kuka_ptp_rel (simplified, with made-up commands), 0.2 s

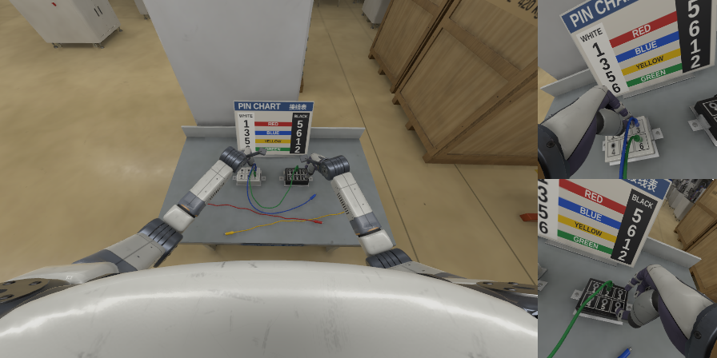R joints 13 16 -19 92 12 -60 36, 580 -170 84, 5 27 -96, 98 -18 0, 24, tips 15 19 124, 16 74 126, 6 44 74, -10 41 65, -22 39 59. L joints 26 14 -38 82 9 -58 53, 612 72 84, 4 -27 -96, -99 -16 0, 0, tips 13 -40 125, 17 -49 125, 7 -44 68, -10 -41 60, -22 -40 55. Torso joints 853. Base. Head 0 58. Camera 119 0 750, 53 0 -85, 0 -100 0

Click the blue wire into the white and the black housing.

R: PTP_REL {A1 -0.53, A2 1.26, A3 0.79, A4 2.33, A5 1.22, A6 -1.53, A7 -0.26}
R: GRIP(22.9)
R: SET_thumb({thumb_x -0.4, thumb_y 1.1, thumb_z 0.2})
R: SET_index({index_x -1.0, index_y -0.4, index_z 0.1})
R: SET_ring({ring_x -0.1, ring_y -1.0, ring_z 1.2})
L: PTP_REL {A1 -0.01, A2 -0.03, A3 -0.02, A4 0.03, A5 -0.06, A6 -0.04, A7 0.03}
L: SET_middle({middle_x 0.0, middle_y 0.0, middle_z -1.0})
L: SET_ring({ring_x 0.0, ring_y -1.0, ring_z -0.4})
L: SET_little({little_x -0.9, little_y -1.2, little_z -1.6})
